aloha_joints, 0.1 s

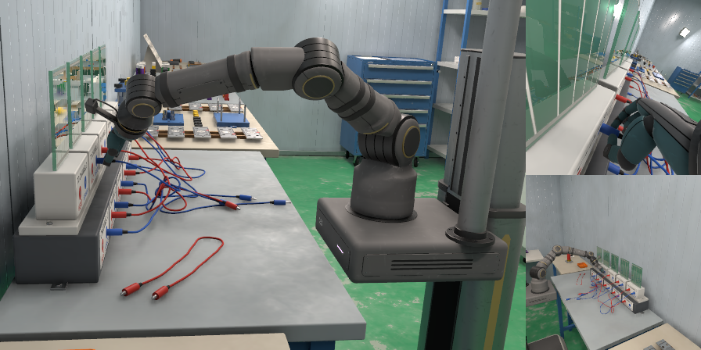R joints -37 53 -53 74 -4 49 111, 634 -72 128, 44 -7 -90, -9 -100 4, 1, tips 11 30 89, 15 49 92, 5 38 53. Torso joints 538. Base. Camera 504 1140 439, -16 -95 -26, -99 15 5
[-0.649, 0.919, -0.929, 1.290, -0.077, 0.864, 1.935, 0.02, 0.011, 0.030, 0.089, 0.015, 0.049, 0.092, 0.005, 0.038, 0.053, 0.538, 0.000, 0.000, 0.000]

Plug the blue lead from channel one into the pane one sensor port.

[-0.654, 0.912, -0.931, 1.294, -0.080, 0.862, 1.931, 0.04, 0.011, 0.028, 0.089, 0.015, 0.050, 0.092, 0.005, 0.038, 0.052, 0.538, 0.000, 0.000, 0.000]
